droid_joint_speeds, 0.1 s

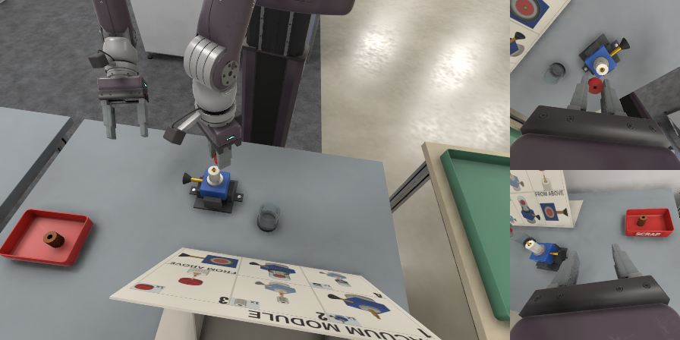R joints 19 32 85 57 132 51 5, 484 -199 985, 74 36 -57, 44 -90 0, 61. L joints -20 52 28 70 0 30 161, 486 30 996, 0 0 -100, -63 -78 0, 26. Torso joints 918. Base. Camera 806 182 1449, -56 -13 -82, -30 95 6

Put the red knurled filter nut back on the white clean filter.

[0.04, 0.04, -0.01, -0.03, -0.03, 0.03, 0.02, 0.35, -0.10, 0.08, -0.05, -0.10, -0.02, 0.06, 0.08, 1.00, 0.000, 0.000, 0.000, 0.00]
